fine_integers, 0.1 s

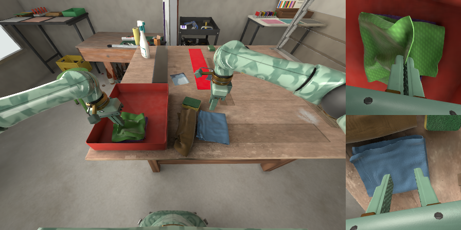R 559 -174 122, -1 0 -100, 99 -17 -1, 34. L 487 229 78, 1 -24 -97, 0 97 -24, 3. Base. Head 0 50. Camera 183 0 496, 64 0 -77, 0 -100 0
55887,-17404,12248,-23939,-20241,136,3405,48709,22926,7779,14,31127,-3777,297,0,0,0,22,8728

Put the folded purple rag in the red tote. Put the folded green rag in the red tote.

55898,-17408,12242,-23941,-20244,139,3405,48554,23673,6367,36,31059,-4028,63,1,5,0,29,8730
